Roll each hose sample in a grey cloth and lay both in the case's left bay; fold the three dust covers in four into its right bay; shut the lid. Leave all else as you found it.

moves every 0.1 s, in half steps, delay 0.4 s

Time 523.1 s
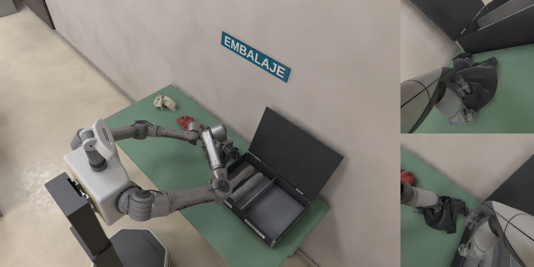C548 R541850527479596483576527559044t514521634i525580635m507581635r489581631e530806431 L526896563501600500400501499039t514477634i525421635m506422635r488421632e416825546

hold
L496500498
L496502498
hold
L498504497
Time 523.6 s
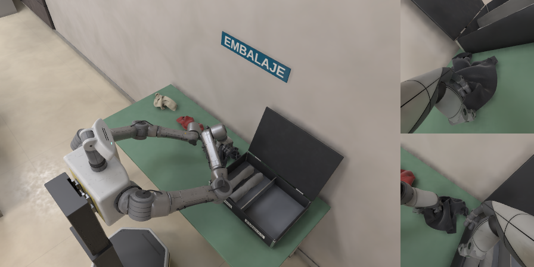C548 R541850527479596483576527559044t514521634i525580635m507581635r489581631e530806431 L526897563501600500400501499039t514477634i525421635m507422635r488421632e417826546

hold
L496502498m500498501
Lm500497501
hold
Lt500498500i500503500m500501501r500503500
Lt501496500i500505500m500504500r500505500
L496504498r500505500
Lt501496500i500505500m500504500r500506500
Lt501497500i500505500m500504501r500506500
Lt501497500i500505500r500506500
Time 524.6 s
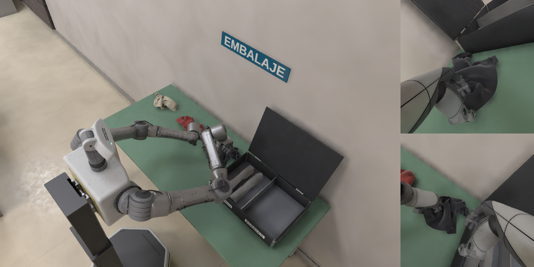C548 R541850527479596483576527559044t514521634i525580635m507581635r489581631e530806431 L527897563502600500400502499037t514476634i525423635m507423635r488423632e417826545

Lt501497500i500505500m500503501r500506500
Lt501497500i500505500m500504501r500506500
Lt501496501i500505500m500504501r500506500
L493506497i500505500m500504501r500506500
Lt501496500i500506500m500504500r500506500
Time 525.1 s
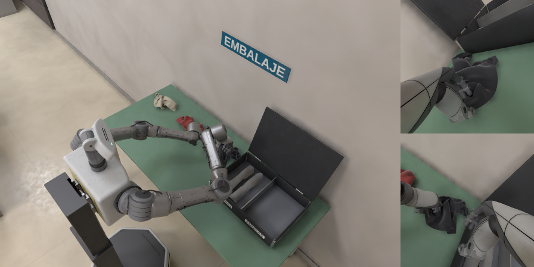C548 R541850527479596483576527559044t514521634i525580635m507581635r489581631e530806431 L527897563502600500400502499025t515471634i525430635m507430635r489432632e417826545

Lt501494500i500506500m500504501r500506500
L496504498t501493500i500506500m500504501r500506500
Li500506500m500504501r500506500
L496506498t501493499i500506499m500505500r500505499
Lt501492499i500507499m500505500
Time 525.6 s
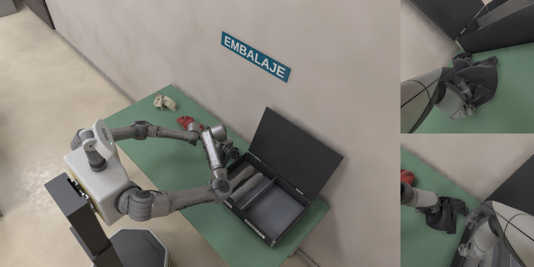C548 R541850527479596483576527559044t514521634i525580635m507581635r489581631e530806431 L527897563502600500400502499014t516467635i525437636m507436635r489441632e417826545

L493506497t501493499m500501500r500501500
Lt502482494i498509496m499504498
Lt504471489i496515494m499508496
L493504497t504466485i495517492m499510495
Lt504468486m500509496
